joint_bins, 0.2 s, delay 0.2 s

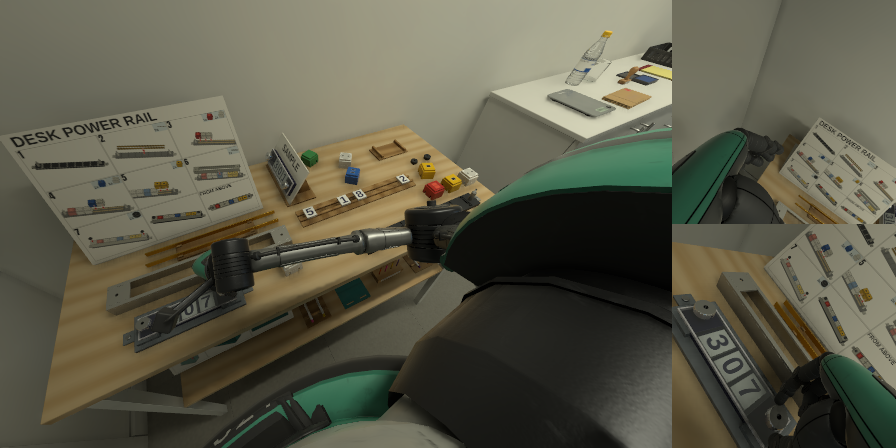R joints 40 29 -70 116 14 -79 58, 395 19 40, 1 0 -100, 95 30 1, 16, tips 10 25 125, 20 67 126, 6 45 69, -10 41 62, -21 41 55. L joints 73 112 -36 123 116 -63 81, 382 329 486, 34 -75 -57, -79 -55 25, 96, tips 15 12 123, 21 -106 124, 4 -106 125, -13 -107 122, -28 -104 102. Torso joints 336. Base. Head -34 49. Camera 83 -44 537, 51 -37 -78, -57 -82 2

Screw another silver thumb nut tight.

128 128 128 128 128 128 128 0 133 134 128 124 122 126 128 128 128 128 128 128 128 128 128 128 128 128 128 128 128 128 255 128 128 128 128 128 128 128 128 128 128 128 128 128 128 128 128 128 128 128 128 128
